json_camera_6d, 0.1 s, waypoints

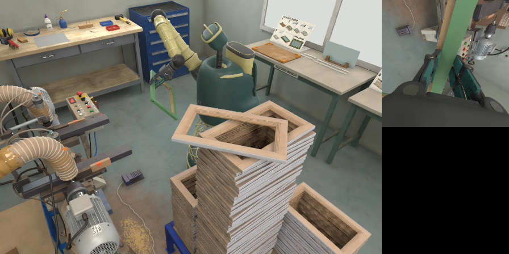R -250 -297 1828, -74 58 35, -67 -53 -52, 30. Base. Camera 1153, 0 -78 -62
{"arm": {"position": [-0.250, -0.297, 1.828], "rotation": [0.114, 0.617, -0.779, -0.666, -0.534, -0.521], "gripper": 0.030}, "base": [0.000, 0.000, 0.000]}

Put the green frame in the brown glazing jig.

{"arm": {"position": [-0.250, -0.297, 1.828], "rotation": [0.111, 0.622, -0.775, -0.674, -0.526, -0.519], "gripper": 0.000}, "base": [-0.011, 0.000, -0.023]}
